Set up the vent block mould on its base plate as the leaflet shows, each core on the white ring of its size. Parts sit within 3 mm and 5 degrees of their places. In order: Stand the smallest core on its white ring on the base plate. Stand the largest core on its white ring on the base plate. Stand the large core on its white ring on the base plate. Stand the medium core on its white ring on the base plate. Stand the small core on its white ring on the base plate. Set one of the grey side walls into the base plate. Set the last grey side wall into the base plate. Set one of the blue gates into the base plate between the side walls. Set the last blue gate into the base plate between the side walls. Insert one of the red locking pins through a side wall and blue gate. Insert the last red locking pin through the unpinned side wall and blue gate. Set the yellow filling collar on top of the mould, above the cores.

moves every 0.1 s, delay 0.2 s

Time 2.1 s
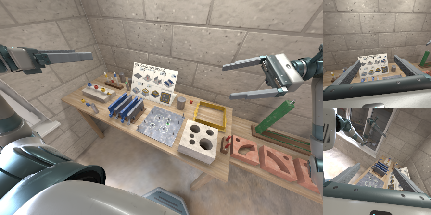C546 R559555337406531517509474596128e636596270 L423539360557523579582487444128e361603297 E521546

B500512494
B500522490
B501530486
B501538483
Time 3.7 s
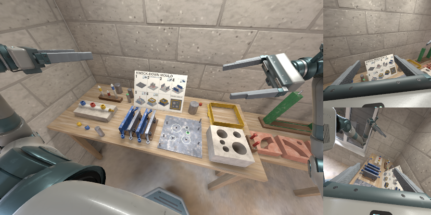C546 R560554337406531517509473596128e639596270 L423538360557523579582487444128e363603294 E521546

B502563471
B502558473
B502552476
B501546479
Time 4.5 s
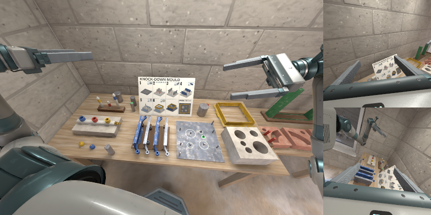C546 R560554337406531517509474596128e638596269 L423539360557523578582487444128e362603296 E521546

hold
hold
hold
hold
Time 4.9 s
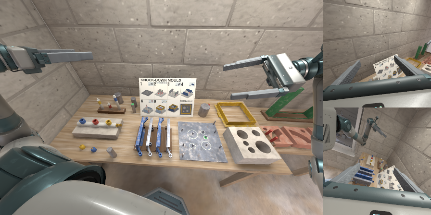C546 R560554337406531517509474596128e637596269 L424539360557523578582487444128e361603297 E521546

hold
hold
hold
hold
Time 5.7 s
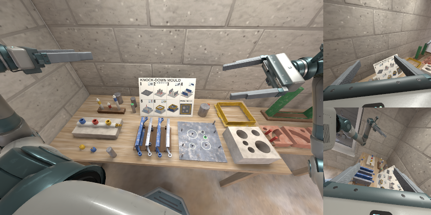C546 R559554337406531517509474596128e636596270 L423539360557523579582487444128e361603297 E521546

R495498503501501501500e502497500
R491497505501502502500e504496498
R488497508501503503500e506494496
R486497510501504504500e507493495
R483497513501505504500e508492495
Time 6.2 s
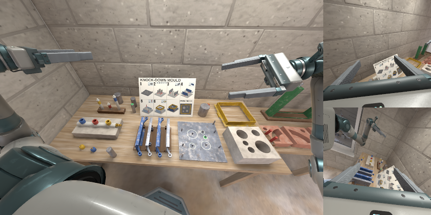C546 R558554338406530517509473596128e636595270 L423539360557523579582487444128e361603297 E521546

R481498515502506505500e509490494
R480499518502507506500e509489494
R480501520502508507500e511488492
R481504521502509507500e511488491
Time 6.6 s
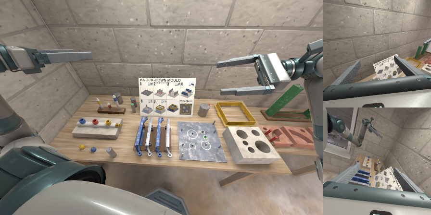C546 R553553343406526522515473595128e639593268 L423538360557523579582487444128e361603297 E521546

R482506522502510507500e512488490
R485508523502511508500e513486489
R489512523502512508500e513486488
R494514523502514508500e514485486
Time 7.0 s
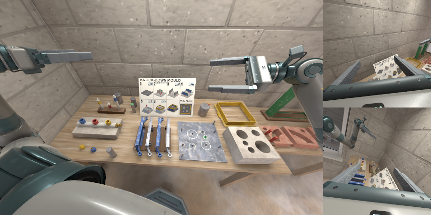C546 R546555350407519531525472593128e642589266 L423539360557523579582487444128e361603297 E521546

R499518523502515508500e514485485
R504521523502516508500e514483485
R510523521502517508500e514484483
R517526520502518508500e514485482
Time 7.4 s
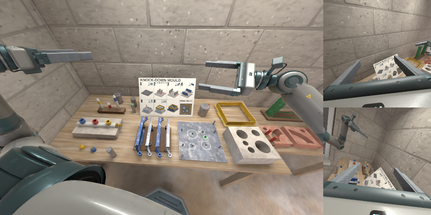C546 R543559357411510544540473588128e646584262 L423539360557523579582487444128e361603297 E521546

R523527517502519508500e513485482
R530529515502520507500
R535529512502521506500
R539530509501521506500
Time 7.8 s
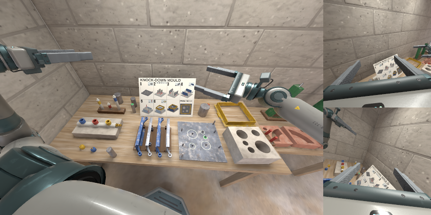C546 R546566364418503558556476579128e651579256 L423539360557523579582487444128e361603297 E521546

R542529505501521505500
R544528501501520505500
R545526499502519503500e509491482
R545525496501518503500e507492484
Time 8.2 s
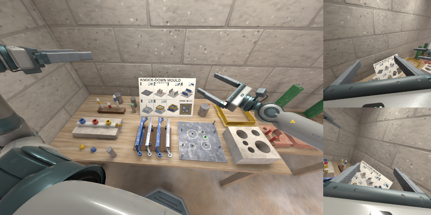C546 R556575368433496574573479565128e654575250 L423538360557523579582487444128e361603297 E521546

R543523494501517502500e507489486
R541520492501516502500e506490487
R537518491501514501500e505493488
R532515491501512501500e504496489
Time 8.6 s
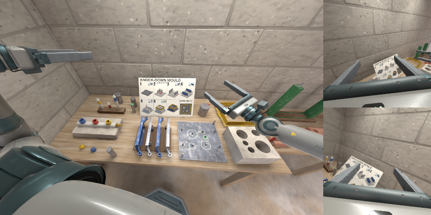C546 R570584368450493586586481548128e657572244 L423538360557523579582487444128e360603297 E521546

R527512492501510501500e503497492
R521509493501508501500e502497495
R514506495500505500500e501498497
R508502497500503500500
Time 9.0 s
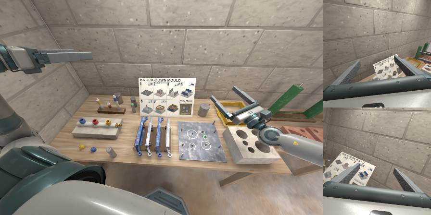C546 R581590366464491593592482534128e659571241 L423538360557523579582487444128e361603297 E521546

hold
hold
hold
hold
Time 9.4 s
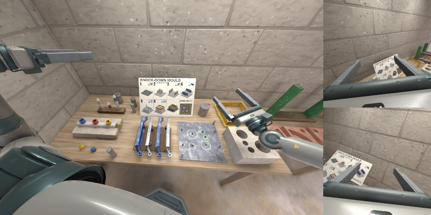C546 R586592364469491595594482529128e659570240 L423538360557523579582487444128e361603297 E521546

hold
R500499497
hold
hold
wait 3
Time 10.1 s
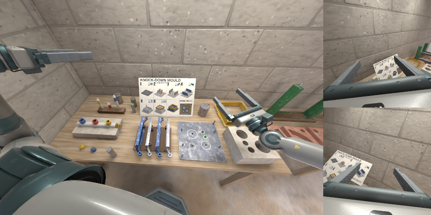C546 R586592364469491595594482529128e659570239 L423538360557523579582487444128e361603298 E521546

L502499499500501500500
L507499499501503501500
L515500500502506502500e499499499
L523501501503510502500e498498498
L531502502504514503500e497497497
L538502502505517502500e497496497
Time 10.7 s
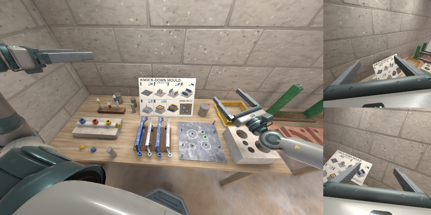C546 R586592364469491595594482529128e659570239 L425538360559523577581488442128e361603298 E521546

R500498499 L545503502506519502500e496495497
L549504502506521500500e496494497
L553506502507522499500e495494497
L554507502507522496500e495494497
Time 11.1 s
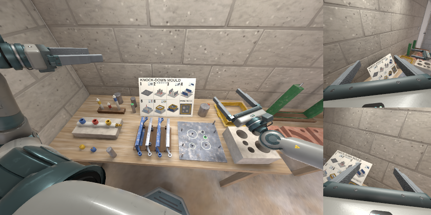C546 R586592364469491595594482529128e659570239 L436539361570522568570494429128e359602297 E521546

L553509504507521494500e495494497
L550511506506519491500e495494496
L546514510505516488500e495494496
L541518515504512486500e495494495
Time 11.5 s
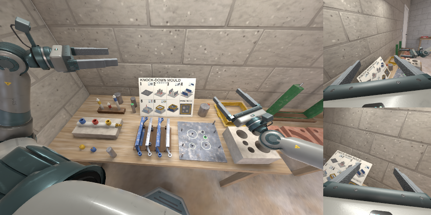C546 R586591364469491595594482529128e659570239 L452542362585516550551498414128e358600296 E521546

L535524520503507485500e495493495
L527530527502502486500e494493495
L520539533501497487500e493493494
L512548538499491489500e494493495
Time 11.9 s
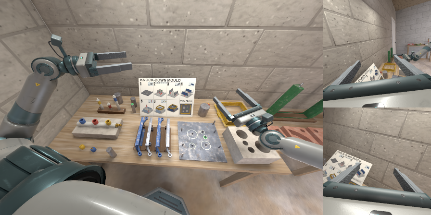C546 R586591364469491595594482529128e659570239 L466547367593502537537496407128e356597294 E521546

L504558541498487491500e494492494
L496568542496483495500e494492494
L489576540495480498500e494491495
L482582536494479502500
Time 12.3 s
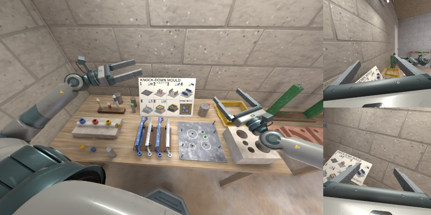C546 R586591364469491595594482529128e659570239 L471560378590490542541491409128e354596292 E521546

L477585531494478506500
L473585525494479509500e494488498
L471582518494480511500e494488498
L469577512494482512500
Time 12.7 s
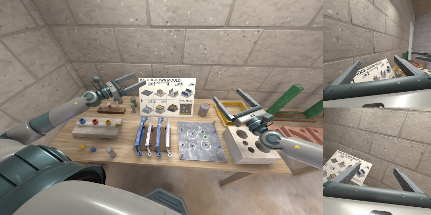C546 R586591364469491595594482529128e659570239 L467585390579492560559486421128e353595290 E521546

L470569506494485512500
L473558502495487511500
L478546500495490509500e497493501
L484532499497493507500e499497501
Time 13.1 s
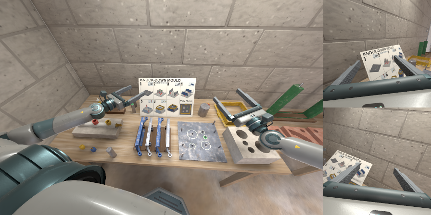C546 R586591364469491595594482529128e659570239 L458610395566505575575490435128e351593289 E521546

L490519499498496504500
hold
hold
hold
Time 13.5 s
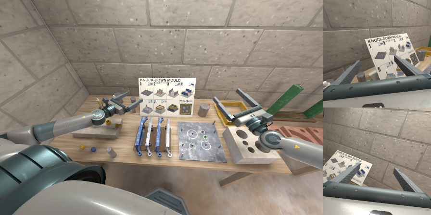C546 R586591364469491595594482529128e659570239 L453622396558512580581494442128e351591288 E521546

hold
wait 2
L500498498
L500497497
hold
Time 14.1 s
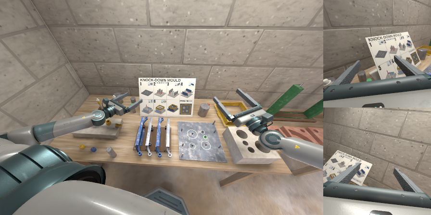C546 R586591364469491595594482529128e659570239 L452623396557513581582494443128e351591288 E521546

hold
hold
hold
R499490501498500498483 L502501504495503502473
R497481503495501497466 L504503510490507503460
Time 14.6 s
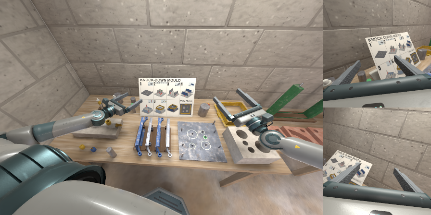C546 R586591364469491595594482529128e659570239 L452623395557513581582494443128e350591288 E521546

R496473505495503496500 L504504515486510504460
R495472505496505496500 L502505517485510503478
R495476503498505497500 L501504515487509503500
R496480502499505498500 L499503511490507502500
